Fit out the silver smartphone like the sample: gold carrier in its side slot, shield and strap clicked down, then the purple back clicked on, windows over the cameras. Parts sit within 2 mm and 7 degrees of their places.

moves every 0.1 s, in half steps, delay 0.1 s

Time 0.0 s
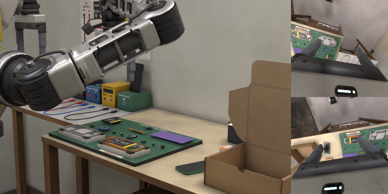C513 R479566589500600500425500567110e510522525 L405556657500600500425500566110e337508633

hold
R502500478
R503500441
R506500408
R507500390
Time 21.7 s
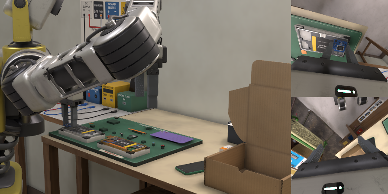C513 R500566517500600500477500597110e493527447 L432625675500600500429500570039e363564655

L500508500
hold
hold
hold
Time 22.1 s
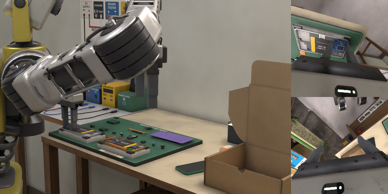C513 R500566517500600500477500597110e493527447 L432626675500600500429500570039e363564655

L500500500500500500510
L500500500500500500505
hold
hold
hold
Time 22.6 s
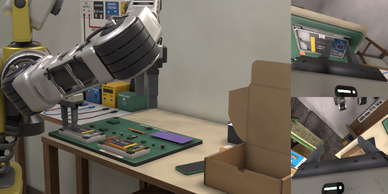C513 R500566517500600500477500597110e493527447 L432626675500600500429500570044e363564655

hold
L500494500
L503488505
L517482523498498499500
L533476546498498499477
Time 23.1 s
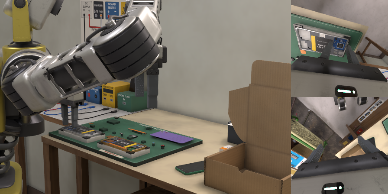C513 R500566517500600500477500597110e493527447 L434624677500600500428500570044e365564656

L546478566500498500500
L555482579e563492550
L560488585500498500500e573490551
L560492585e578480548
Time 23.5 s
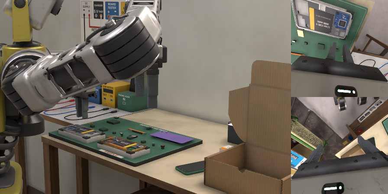C513 R500566517500600500477500597110e493527447 L445620694500600499428501569021e379561667

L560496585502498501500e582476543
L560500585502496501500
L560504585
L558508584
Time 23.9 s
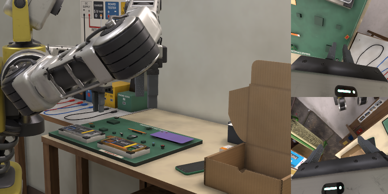C513 R500566517500600500477500597110e493527447 L459619712500600499426501567021e398556675

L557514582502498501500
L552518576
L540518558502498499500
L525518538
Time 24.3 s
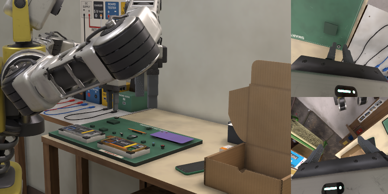C513 R501566517500600500477500597110e493527447 L470622727500600499425501566021e421553677

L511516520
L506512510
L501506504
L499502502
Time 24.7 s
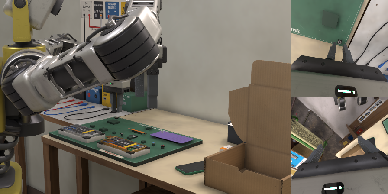C513 R500566517500600500477500597110e493527447 L472625730500600500425500566021e426554677

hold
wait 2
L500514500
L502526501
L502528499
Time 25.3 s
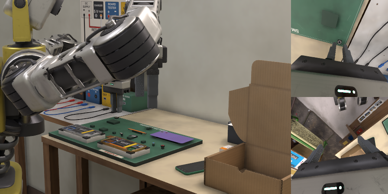C513 R500566517500600500477500597110e493527447 L472627730500600500425500566021e427555676

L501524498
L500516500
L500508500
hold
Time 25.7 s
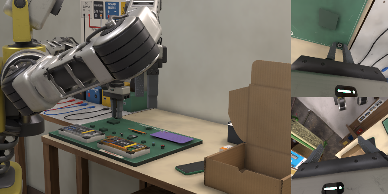C513 R500566517500600500477500597110e493527447 L472631730500600500425500566021e428557676

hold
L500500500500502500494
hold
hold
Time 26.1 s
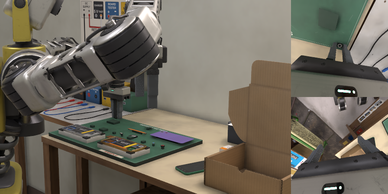C513 R500566517500600500477500597110e493527447 L472631730500600500426500567015e428557676

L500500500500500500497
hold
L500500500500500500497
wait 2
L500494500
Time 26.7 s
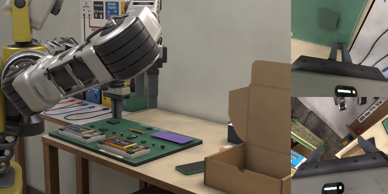C513 R500566517500600500477500597110e493527447 L472631730500600500426500567014e428557676

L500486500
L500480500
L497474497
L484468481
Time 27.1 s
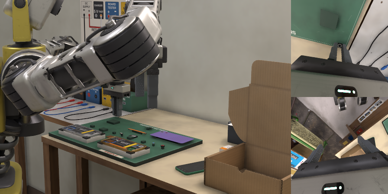C513 R500566517500600500477500597110e493527447 L472627730500600500426500567014e426555677

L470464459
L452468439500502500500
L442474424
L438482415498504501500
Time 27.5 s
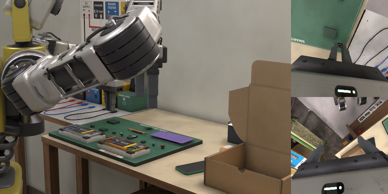C513 R500566517500600500477500597110e493527447 L463620718501600501426500568014e404554676

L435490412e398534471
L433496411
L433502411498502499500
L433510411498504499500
